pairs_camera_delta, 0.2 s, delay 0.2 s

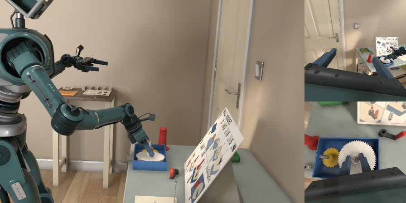R -9 211 1440, 49 81 33, 26 22 -94, 27. L -279 -193 1870, 95 18 -25, -29 35 -89, 110. Base. Camera 1363, 5 -98 -21

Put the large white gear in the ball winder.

R: position x=-1 y=+10 z=+2 rotation rx=+0.0 ry=+0.0 rz=-0.1 grip=-4 | L: position x=+0 y=+0 z=+0
